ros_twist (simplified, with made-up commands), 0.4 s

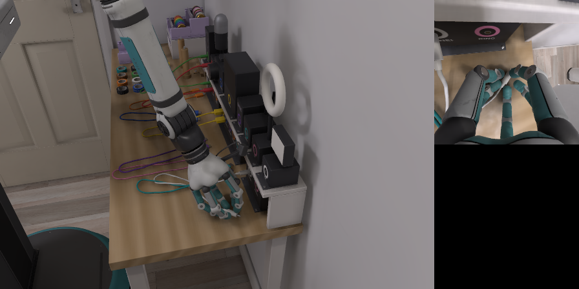R 619 -287 20, 38 -33 -87, -83 -54 -15, 25, tips 0 -20 147, 21 -7 147, 13 18 147, -10 16 145, -17 -7 146. Base. Camera 469 -896 682, 16 78 -60, 97 -22 -2

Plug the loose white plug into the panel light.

twist: {linear: {x: -0.003, y: 0.003, z: -0.007}, angular: {x: 0.00, y: 0.00, z: -0.01}}
gripper: {position: 0.012}
thumb: {thumb_x: 0.000, thumb_y: 0.013, thumb_z: -0.006}
index: {index_x: -0.015, index_y: 0.005, index_z: -0.009}
middle: {middle_x: -0.010, middle_y: -0.013, middle_z: -0.009}
ring: {ring_x: 0.007, ring_y: -0.012, ring_z: -0.009}
little: {little_x: 0.015, little_y: 0.004, little_z: -0.009}
cmd_vel: {linear: {x: 0.000, y: 0.000}, angular: {z: 0.000}}
